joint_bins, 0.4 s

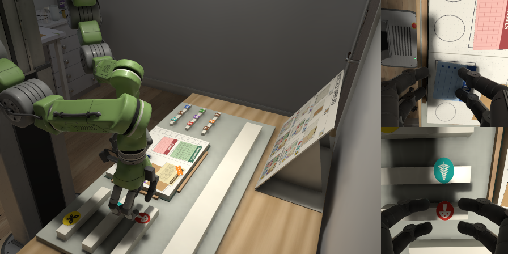R joints 1 -2 49 59 129 135 38, 527 -202 70, 0 0 -100, -1 100 0, 36, tips 19 -26 131, 18 26 130, -18 26 130, -18 -26 131. L joints -34 -23 55 75 130 135 -13, 380 -3 49, 1 0 -100, 100 6 1, 41, tips 19 27 147, 18 -30 146, -18 -38 149, -18 26 148. Torso joints 741. Base. Camera 868 -663 657, -35 77 -53, 90 43 5

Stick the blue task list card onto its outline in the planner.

128 128 128 128 128 128 128 73 128 128 128 128 128 128 128 128 128 128 128 128 128 128 128 128 128 128 128 103 128 128 128 128 126 128 128 131 128 128 122 130 128 128 128 128
